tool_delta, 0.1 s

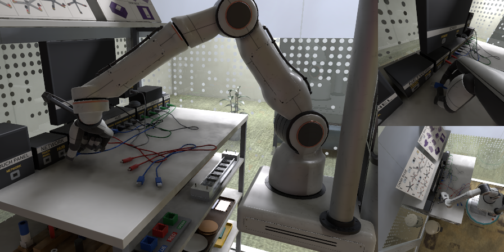R -368 388 922, -44 89 6, 11 -2 99, 1, tips 26 51 154, 26 83 156, 9 64 89, -14 61 79, -31 59 72. Base. Camera 415, 0 30 95, 100 1 0

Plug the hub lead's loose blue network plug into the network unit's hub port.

R502505507491503515499t502514494i503486493m500500500r500500500l501500501 B500500500
